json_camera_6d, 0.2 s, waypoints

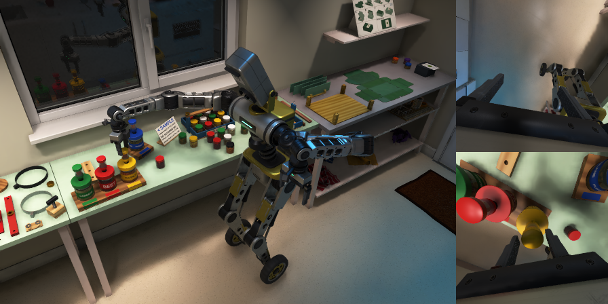R -520 -13 1773, -1 79 61, 25 -59 77, 53. L 251 156 1378, -1 79 62, -61 -50 62, 110. Base. Camera 1307, 1 -79 -62
{"right": {"position": [-0.520, -0.013, 1.773], "rotation": [-0.968, -0.164, 0.188, 0.249, -0.593, 0.766], "gripper": 0.053}, "left": {"position": [0.251, 0.156, 1.378], "rotation": [-0.795, 0.367, -0.483, -0.607, -0.497, 0.620], "gripper": 0.110}, "base": [0.000, 0.000, 0.000]}

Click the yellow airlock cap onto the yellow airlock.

{"right": {"position": [-0.519, -0.014, 1.772], "rotation": [-0.968, -0.164, 0.188, 0.249, -0.594, 0.765], "gripper": 0.063}, "left": {"position": [0.252, 0.157, 1.378], "rotation": [-0.795, 0.367, -0.484, -0.607, -0.497, 0.620], "gripper": 0.110}, "base": [0.000, 0.000, 0.000]}
